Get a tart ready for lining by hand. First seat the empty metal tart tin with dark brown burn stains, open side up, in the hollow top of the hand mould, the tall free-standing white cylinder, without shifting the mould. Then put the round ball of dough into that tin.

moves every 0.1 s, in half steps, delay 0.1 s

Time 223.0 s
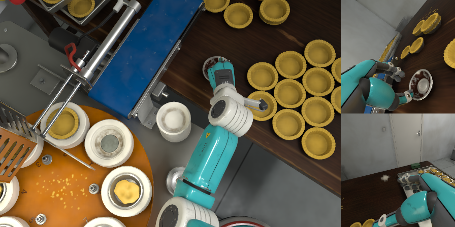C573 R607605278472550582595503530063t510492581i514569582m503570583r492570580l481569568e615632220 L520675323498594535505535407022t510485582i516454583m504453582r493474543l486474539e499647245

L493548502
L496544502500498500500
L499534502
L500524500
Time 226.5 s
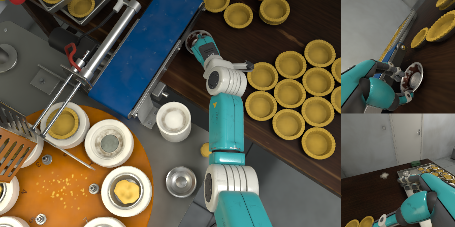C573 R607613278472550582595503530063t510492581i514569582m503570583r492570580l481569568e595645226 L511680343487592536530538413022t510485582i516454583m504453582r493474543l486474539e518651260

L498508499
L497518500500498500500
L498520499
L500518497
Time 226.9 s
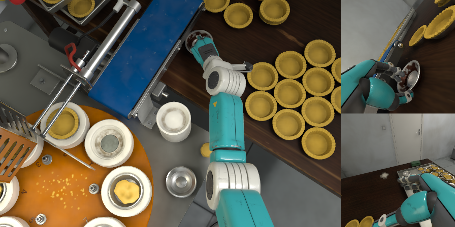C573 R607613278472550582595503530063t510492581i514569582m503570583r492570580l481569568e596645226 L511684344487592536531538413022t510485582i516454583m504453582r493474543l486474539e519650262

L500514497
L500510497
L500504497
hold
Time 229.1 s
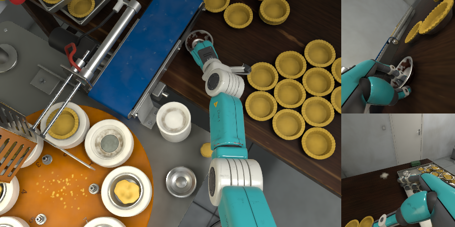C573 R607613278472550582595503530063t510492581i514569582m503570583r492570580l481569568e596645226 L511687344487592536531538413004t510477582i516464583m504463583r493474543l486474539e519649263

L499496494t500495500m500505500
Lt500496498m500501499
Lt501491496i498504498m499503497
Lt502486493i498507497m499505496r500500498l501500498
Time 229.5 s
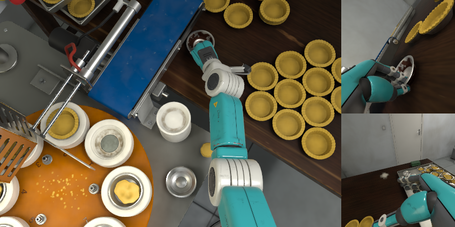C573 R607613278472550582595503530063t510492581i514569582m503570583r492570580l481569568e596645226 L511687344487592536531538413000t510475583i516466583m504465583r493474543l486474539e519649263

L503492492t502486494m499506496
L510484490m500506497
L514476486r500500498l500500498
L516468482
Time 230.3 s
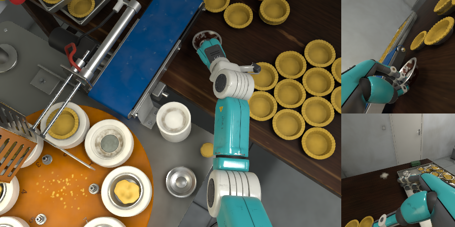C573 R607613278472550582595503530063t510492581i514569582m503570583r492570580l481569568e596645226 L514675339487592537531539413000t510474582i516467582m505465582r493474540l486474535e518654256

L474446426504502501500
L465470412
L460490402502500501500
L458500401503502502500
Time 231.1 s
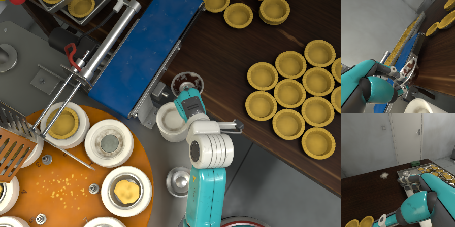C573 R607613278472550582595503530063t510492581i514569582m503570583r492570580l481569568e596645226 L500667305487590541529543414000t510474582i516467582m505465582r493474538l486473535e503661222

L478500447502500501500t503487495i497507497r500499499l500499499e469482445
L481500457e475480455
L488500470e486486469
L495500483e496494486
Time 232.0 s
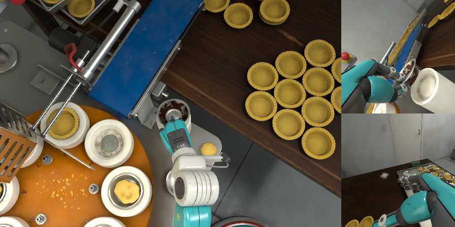C573 R607613278472550582595503530063t510492581i514569582m503570583r492570580l481569568e596645226 L494667294486590541528544415000t510473582i515467583m505465582r494473537l485472534e498657212

L500500500
hold
L501500498
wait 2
L501514498503500500500e496500499
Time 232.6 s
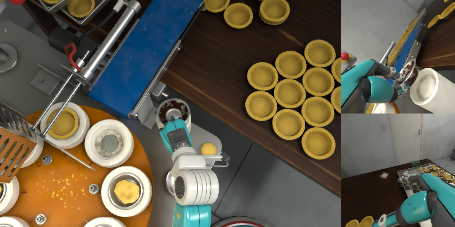C573 R607613278472550582595503530063t510492581i514569582m503570583r492570580l481569568e596645226 L495667294486590541528544415000t510473582i515467583m505465582r494473537l485472534e498657212

L501528498e495498496
L501532498e500498497
L501530498e500498500
L500524497e497498500
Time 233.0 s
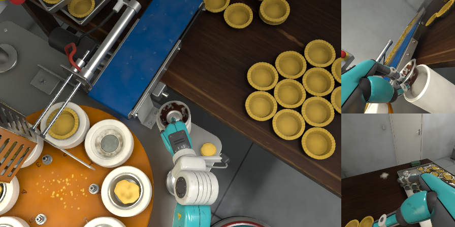C573 R607613278472550582595503530063t510492581i514569582m503570583r492570580l481569568e596645226 L495674294486590542528544415000t510473582i515467583m505465582r494473537l485472534e498656211

L500518497e496498502
L501512498
L501508498
L500504497
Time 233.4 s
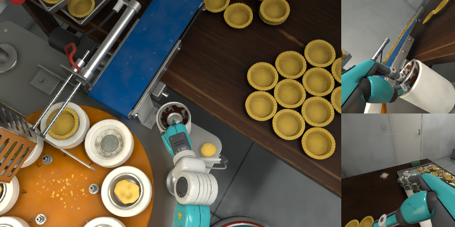C573 R607613278472550582595503530063t510492581i514569582m503570583r492570580l481569568e596645226 L495677295486590542528544415000t510473582i515467583m505465582r494473537l485472534e498656211

hold
hold
hold
L502496497t501494498i499503499m499503499
L501494496t499500500i500501500m500501500
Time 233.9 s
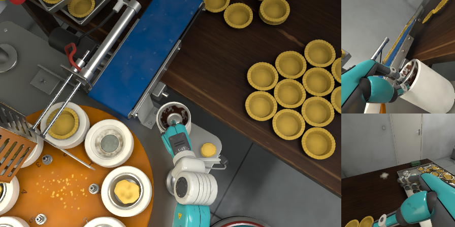C573 R607613278472550582595503530063t510492581i514569582m503570583r492570580l481569568e596645226 L495677294486590542528544415000t510473582i515466583m505465582r494473537l485472534e498656211

L502494494t500502500i500498500m500498500
L502490491t500504500i500496500m501496500
L503484490t500508500i500489500m500491500r500500501l500500501
L504478488500502500500i500491500m500493500r500499503l500501503
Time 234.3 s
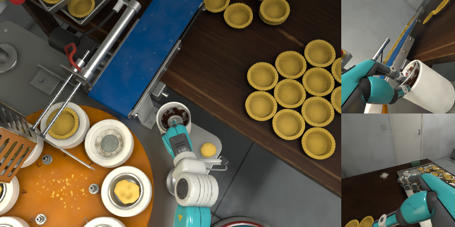C573 R607613278472550582595503530063t510492581i514569582m503570583r492570580l481569568e596645226 L495675293486590542528545415006t510477582i515462583m505461583r494473537l485472534e497656210

L511474486495510503500t500505500m499495500r500500503l500501502
L519470482488518509500l501501503
L530482481483524512500r500500501l500500502
L539494482480528512500r500500503l500501503
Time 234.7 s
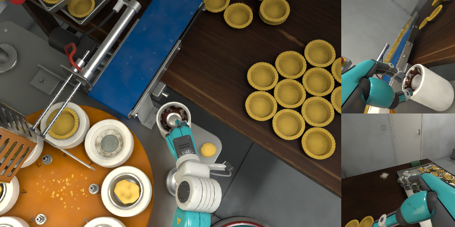C573 R607613278472550582595503530063t510492581i514569582m503570583r492570580l481569568e596645226 L499671290486592537516539409016t510482582i515456583m504456583r494473540l486474537e492652209

L544502483480530512500l500501502
L545508485480530512500r500501502
L541514487480530512500r500500501
L537520488480530512500
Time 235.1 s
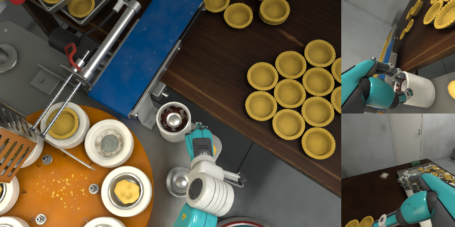C573 R607613278472550582595503530063t510492581i514569582m503570583r492570580l481569568e596645226 L508672287484595526492525404017t510482582i515456583m504456583r494474543l486474539e487649213

L527528491480530512500
L518536494480530512500
L509542495480530512500
L502540497480528512500
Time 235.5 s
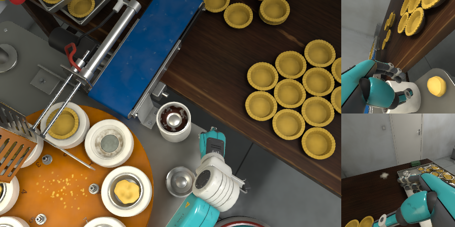C573 R607613278472550582595503530063t510492581i514569582m503570583r492570580l481569568e596645226 L512680286480597516469509405017t510482582i515456583m504456583r494473543l486474539e483646219

L501524498487518507500
L501508498
hold
hold
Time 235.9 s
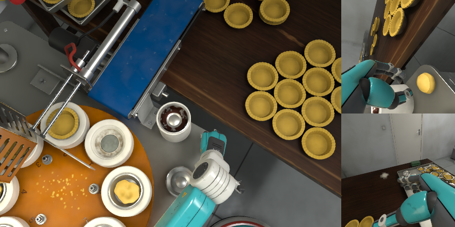C573 R607613278472550582595503530063t510492581i514569582m503570583r492570580l481569568e596645226 L512684286477597512461502408017t510482582i515456583m504456583r494473543l486474539e481644222

hold
L500498497t500512500i499489500m498489500r500503506l502501505
Lt500516500i499484500m498484500r499499509l501499508
Lm499484500r499496512l499497510
Lr499494512l498495510
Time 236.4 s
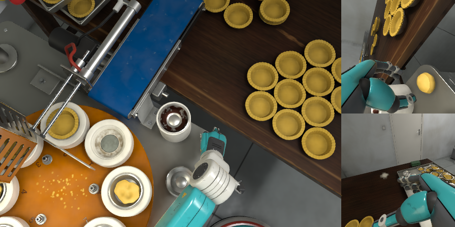C573 R607613278472550582595503530063t510492581i514569582m503570583r492570580l481569568e596645226 L512684286478597512462502408043t510495582i514442583m503442583r493473552l486474546e481644222

Lr499492511l498494510
Lm500499500r499490511l499494508
Lr500488510l499495507
Lr500491508l500496506
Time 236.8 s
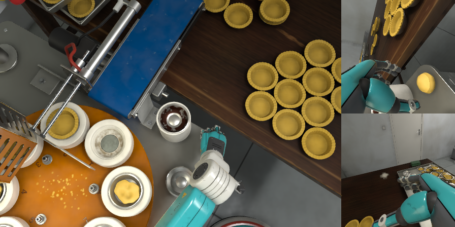C573 R607613278472550582595503530063t510492581i514569582m503570583r492570580l481569568e596645226 L512684286478597512462503408049t510498582i514440583m503439583r492462566l484467557e481644222

Lr500493506l500497505
Lr500495505l500497505
Lr500495505l500497504
Lr500496505l500497504
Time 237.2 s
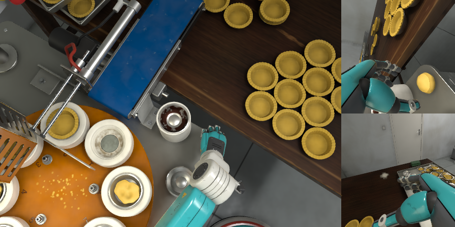C573 R607613278472550582595503530063t510492581i514569582m503570583r492570580l481569568e596645226 L512684286478597512462503408049t510498582i514440583m503439583r492454574l484463564e481644222

Lr500495504l499496504
L501504498r500498502l500498502
L501516498r500498502l500498502
L501526498r500498502l500498501
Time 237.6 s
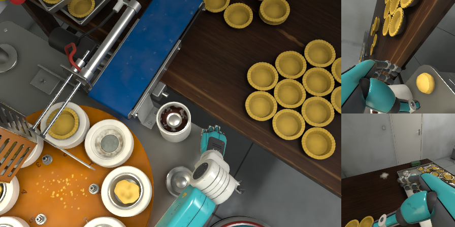C573 R607613278472550582595503530063t510492581i514569582m503570583r492570580l481569568e596645226 L512685286478597512462503408049t510498582i514440583m503439583r492450577l484460567e482645222

L501532498502502501500
L500534500r500497501l499498501
L501536498r500497501
L501534498r500497501l500499501
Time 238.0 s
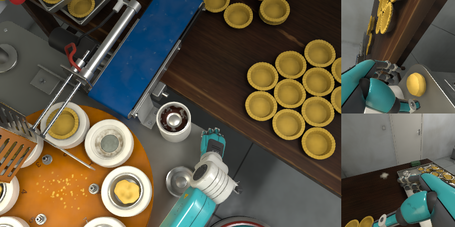C573 R607613278472550582595503530063t510492581i514569582m503570583r492570580l481569568e596645226 L512693286477596513461503408049t510498582i514440583m503439583r492447579l483458569e484648222

L500526497l500499501
L500518497l500499501
L500514497l500498501
L501508498
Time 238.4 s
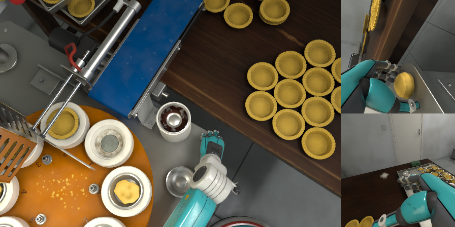C573 R607613278472550582595503530063t510492581i514569582m503570583r492570580l481569568e596645226 L512698286477597513461503408049t510498582i514440583m503439583r492445580l483456570e486649221

Ll500498501
Ll499498501
hold
Ll499498501
L500500497t500493500i500505500m500504500r500505500l499504501
Lt500484500i500509500m500507500r499505501l499504501
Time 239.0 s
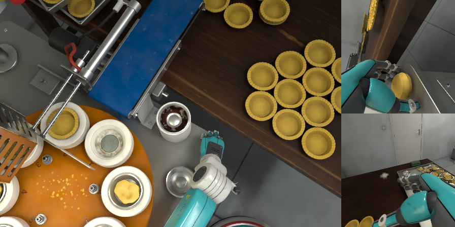C573 R607613278472550582595503530063t510492581i514569582m503570583r492570580l481569568e596645226 L512698287477597513461503408048t510498582i514441583m503439583r492446580l482453572e486650222

Li500509500m500507500r499505501l499505500
Lt500484499i500507500m500507500r499505501l501505500
Lt501484498i500507500m500506500r500506500
Lt501484497i500507500m500506500r501507499
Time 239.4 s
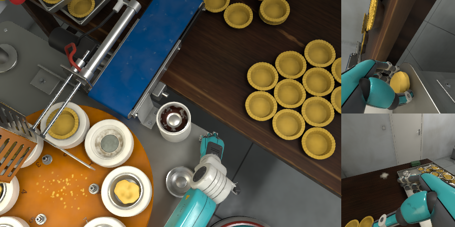C573 R607613278472550582595503530063t510492581i514569582m503570583r492570580l481569568e596645226 L512698287477597513461503408023t510481582i514449583m503447583r491452581l482460572e486650222

Lt500497500i500507500m500506500r501507499
Lt499505501i500508499
Lt499509501i500509498
hold
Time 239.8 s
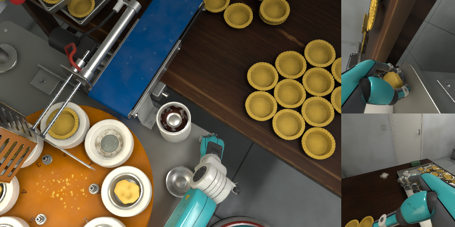C573 R607613278472550582595503530063t510492581i514569582m503570583r492570580l481569568e596645226 L512698287477597513461503408014t510479582i514458582m503453583r492459580l482461572e486650221

Lt500503500i499502499
Li500496501
Li500494501
Lt500502501
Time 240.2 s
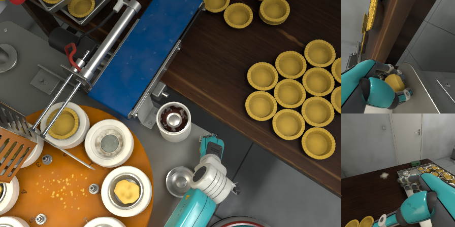C573 R607613278472550582595503530063t510492581i514569582m503570583r492570580l481569568e596645226 L512698287477597513461503408017t510482582i514458582m503453583r492459580l482461572e486650222

Li500496501
Lt500501501
Lt501500500i500499500
L500498497t501500499
L500490497
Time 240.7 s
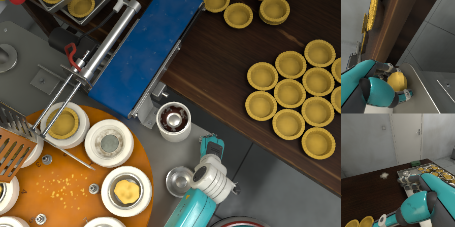C573 R607613278472550582595503530063t510492581i514569582m503570583r492570580l481569568e596645226 L512698286477597513461503408019t510483583i514454583m503453583r492459580l482461572e486650222

L502480497e489490507
L502470497
L500464497
L500456497t499500500
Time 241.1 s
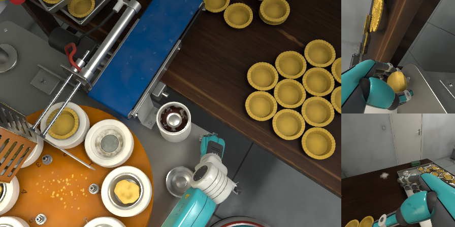C573 R607613278472550582595503530063t510492581i514569582m503570583r492570580l481569568e596645226 L512694286477596513461503408019t511483582i514454583m503453583r492459580l482461572e483647222

L500446497
L500434497500496500500
L497424500500490500500
L484426510500486500500
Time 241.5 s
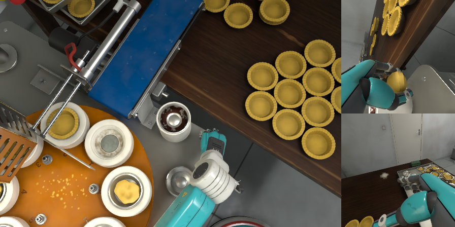C573 R607613278472550582595503530063t510492581i514569582m503570583r492570580l481569568e596645226 L512681286477597512463503407020t510483582i514454583m503453583r492459580l482461572e480643224

L467434525502484501500
L450456537502484501500
L440480544499484502500
L440500544499488502500
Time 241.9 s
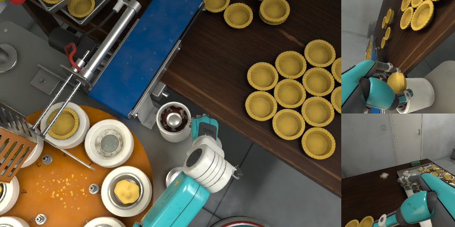C573 R607613278472550582595503530063t510492581i514569582m503570583r492570580l481569568e596645226 L504670293475596510473503404020t510483582i514454583m503453583r492459580l482461572e478639228

L446512539502490501500
L462524526
L479532514
L492530504
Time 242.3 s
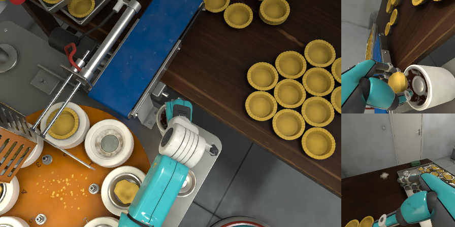C573 R607613278472550582595503530063t510492581i514569582m503570583r492570580l481569568e596645226 L494674301474596508479503402020t510483582i514454583m503453583r492459580l482461572e478639231

L498526499
L500518497
L500514497
hold
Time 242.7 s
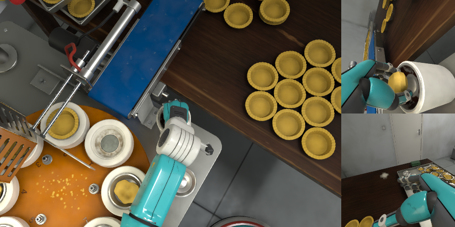C573 R607613278472550582595503530063t510492581i514569582m503570583r492570580l481569568e596645226 L493679301474596508479503402020t510483582i514454583m503453583r492459580l482461572e479641231

hold
hold
Lt500508500i500494500m500494500r500495500l500495500
hold
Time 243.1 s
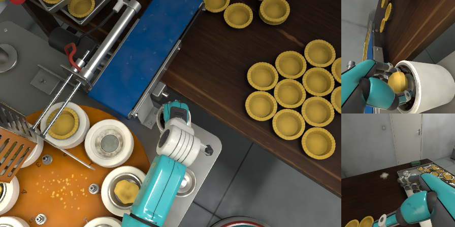C573 R607613278472550582595503530063t510492581i514569582m503570583r492570580l481569568e596645226 L493680301474596508479503402021t510484582i514453583m503452583r492459580l482460572e479641231

Lm500494500r500495500
Lm500496500r500495500
Li500499500l500499500
hold
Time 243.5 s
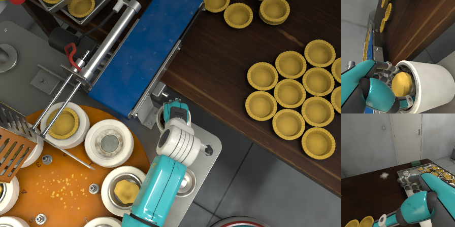C573 R607613278472550582595503530063t510492581i514569582m503570583r492570580l481569568e596645226 L493680301474596508479503402034t510491582i514448583m503446583r492452580l482456572e479641231

hold
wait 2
L501486498
L501472498
L501460496
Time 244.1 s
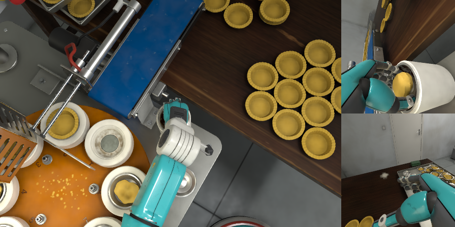C573 R607613278472550582595503530063t510492581i514569582m503570583r492570580l481569568e596645226 L493678302474596508479503402035t510491582i514448583m503445583r492451580l482456572e479640231

L502452491503500502500
L509442479508498503500
L514436466512498504500
L520444452512500504500
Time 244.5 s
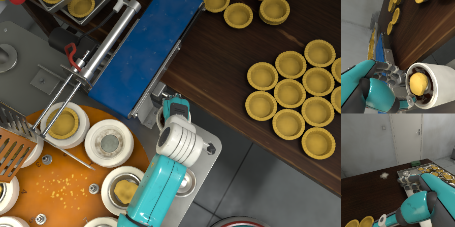C573 R607613278472550582595503530063t510492581i514569582m503570583r492570580l481569568e596645226 L494667299473595512480506402035t510491582i514448583m503445583r492451580l482456572e477639228

L523458444509500505500
L522468446509500505500e500498462
L517476455508500503500
L510486475
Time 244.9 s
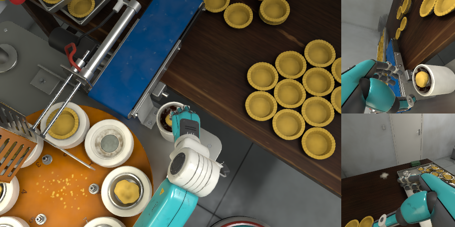C573 R607613278472550582595503530063t510492581i514569582m503570583r492570580l481569568e596645226 L499659289470593519479513403035t510491582i514448583m503445583r492451580l482456572e477638219

L505494491502500501500
hold
hold
hold
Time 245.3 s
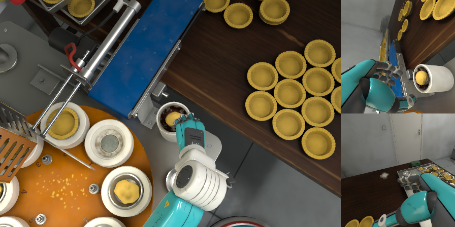C573 R607613278472550582595503530063t510492581i514569582m503570583r492570580l481569568e596645226 L499658287469593520479514403035t510491582i514448583m503445583r492451580l482456572e477638219

hold
hold
hold
hold
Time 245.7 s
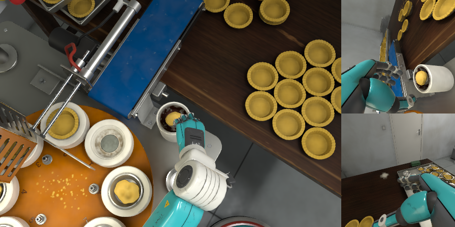C573 R607613278472550582595503530063t510492581i514569582m503570583r492570580l481569568e596645226 L499658287469593520479514403035t510491582i514448583m503445583r492451580l482456572e477638219

hold
hold
hold
hold
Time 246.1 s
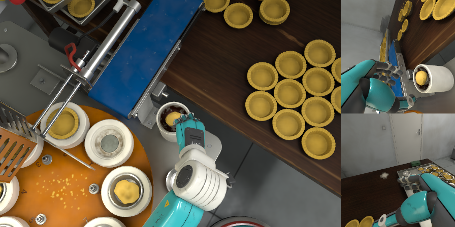C573 R607613278472550582595503530063t510492581i514569582m503570583r492570580l481569568e596645226 L499658287469593520479514403035t510491582i514448583m503445583r492451580l482456572e477638219

done
